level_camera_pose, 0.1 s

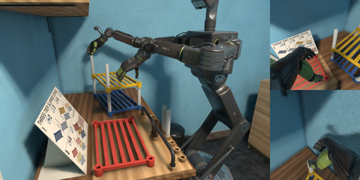R -358 223 1511, -42 83 -35, -65 0 76, 47, tips 18 16 124, 21 77 125, 4 77 125, -12 78 122, -28 80 109. L -41 279 998, -5 91 40, 99 0 14, 76, tips 15 -1 125, 21 -92 125, 4 -92 126, -13 -93 122, -28 -94 107. Base. Camera 591, -1 34 94, 100 2 0
R410556628458583465435500576047t500500500i500500500m500500500r500500500l500500500 L490570499495591540599500514076t500500500i500500500m500500500r500500500l500500500 B500500500

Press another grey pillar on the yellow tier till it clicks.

R412560628458584465436499576046t497501500 L499575492495591542599500513076
